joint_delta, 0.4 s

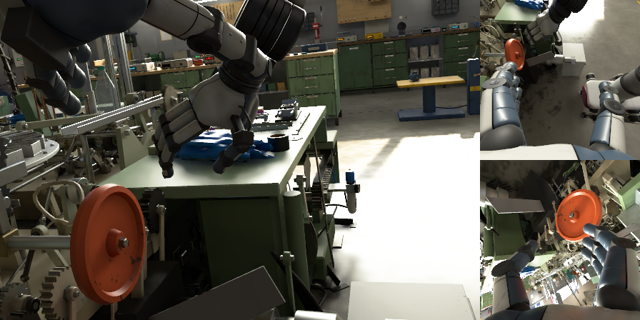R joints 116 15 42 103 -119 -57 61, 629 -145 967, 61 -20 -77, 65 68 34, 72, tips 0 -45 145, 23 45 147, 0 45 147, -23 45 147. L joints 138 42 21 98 15 -54 -22, 520 171 1119, 0 -84 -54, -100 3 -4, 126, tips 0 76 145, 23 -74 147, 0 -74 147, -23 -74 147. Torso joints 251. Camera 362 504 1132, 28 -93 -24, -96 -26 -12

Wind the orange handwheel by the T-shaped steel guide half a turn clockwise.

R364348517219475428614504t500498500i500502500m500502500r500502500 L498500500499500499499500
